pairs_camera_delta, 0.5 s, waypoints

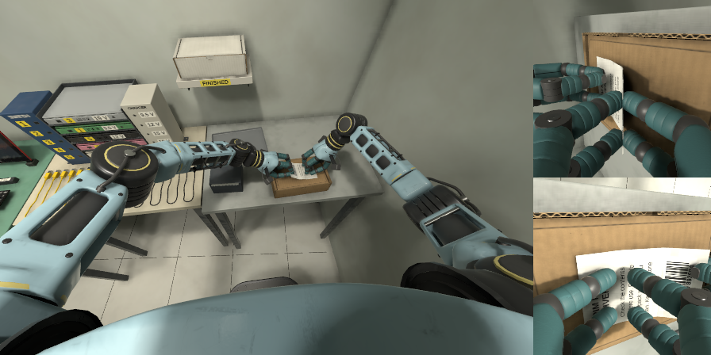R 161 -36 727, -42 55 73, -89 -10 -44, 8, tips 19 -12 131, 19 12 131, -19 12 131, -19 -12 131. L 84 -32 710, 81 20 56, -57 52 64, 0, tips 18 6 130, 19 -5 131, -19 -5 131, -19 7 130. Base. Head -7 57. Camera 1479, 0 -54 -84

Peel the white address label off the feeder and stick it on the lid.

R: position x=+0 y=+6 z=+9 rotation rx=+0.1 ry=+0.1 rz=+0.0 thumb thumb_x=+0 thumb_y=+0 thumb_z=+0 index index_x=+0 index_y=+0 index_z=+0 middle middle_x=+0 middle_y=+1 middle_z=+0 ring ring_x=+0 ring_y=+0 ring_z=+0 | L: position x=+8 y=-8 z=-10 rotation rx=-1.5 ry=-7.6 rz=+4.8 thumb thumb_x=+0 thumb_y=-9 thumb_z=-4 index index_x=+0 index_y=+15 index_z=-8 middle middle_x=+0 middle_y=+17 middle_z=-9 ring ring_x=+0 ring_y=-14 ring_z=-7 | base forward=+0 left=+0 turn_left=+0.0
